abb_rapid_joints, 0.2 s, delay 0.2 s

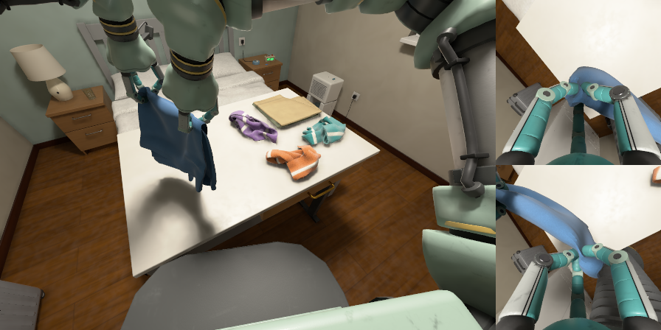R joints 126 12 -99 105 -101 79 29, 464 67 1165, 35 24 -91, -66 -62 -42, 2, tips 0 -6 144, 14 7 145, -5 1 143. L joints 125 24 -116 75 -103 101 -65, 610 193 1166, 23 12 -97, 21 -97 -7, 6, tips 0 13 144, 6 -2 145, -12 -7 143. Torso joints 376. Base. Head -8 48. Camera 105 -10 1409, 66 -9 -75, -14 -99 0
T_ROB_R: MoveAbsJ [125.6,12.3,-99.0,105.3,-100.6,79.4,28.6], vmax, fine, tool0;
T_ROB_R: g_MoveTo 2.2;
T_ROB_R: Set_thumb [0.0,-6.1,144.3];
T_ROB_R: Set_index [14.0,6.9,145.2];
T_ROB_R: Set_middle [-5.3,1.5,143.1];
T_ROB_L: MoveAbsJ [124.7,23.6,-116.1,75.3,-103.1,101.5,-64.6], vmax, fine, tool0;
T_ROB_L: g_MoveTo 6.2;
T_ROB_L: Set_thumb [0.0,12.8,143.9];
T_ROB_L: Set_index [5.9,-2.4,144.6];
T_ROB_L: Set_middle [-12.4,-6.7,143.4];
Set_torso [376.5];
Set_base [0.0,0.0,0.0];
Set_head [-8.1,47.9];

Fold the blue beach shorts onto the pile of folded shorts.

T_ROB_R: MoveAbsJ [125.6,18.8,-100.3,102.5,-97.9,79.2,7.8], vmax, fine, tool0;
T_ROB_R: g_MoveTo 25.3;
T_ROB_R: Set_thumb [0.0,16.8,127.5];
T_ROB_R: Set_index [-17.6,-10.3,119.5];
T_ROB_R: Set_middle [21.9,-12.2,119.7];
T_ROB_L: MoveAbsJ [125.1,21.3,-114.9,72.8,-103.5,102.6,-54.5], vmax, fine, tool0;
T_ROB_L: g_MoveTo 20.3;
T_ROB_L: Set_thumb [0.0,-9.1,130.0];
T_ROB_L: Set_index [-24.1,13.5,117.6];
T_ROB_L: Set_middle [14.6,8.2,122.1];
Set_base [0.0,0.1,0.0];
